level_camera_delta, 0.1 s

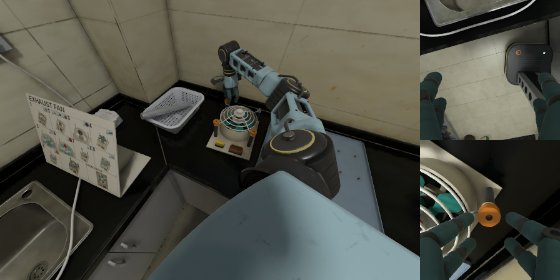R 109 443 635, 15 99 3, -20 0 98, 37, tips 19 -27 131, 19 27 131, -19 27 131, -19 -26 131. L -395 269 -247, 0 100 0, 67 0 74, 112, tips 19 66 131, 19 -66 131, -19 -66 131, -19 66 131. Base. Head -48 51. Camera 565, 0 78 62, 100 0 0

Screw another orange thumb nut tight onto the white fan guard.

R495501509500435500500t500500500i500500500m500500500r500500500 L500500500 B500500500
